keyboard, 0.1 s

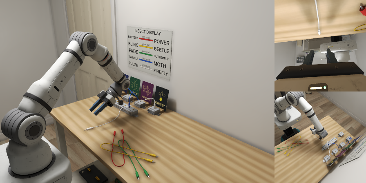R -238 543 1066, -68 54 -49, 59 0 -81, 44. Base. Camera 1465, 0 37 93, 100 1 0

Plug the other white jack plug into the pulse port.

> a4 f13 s4 x17
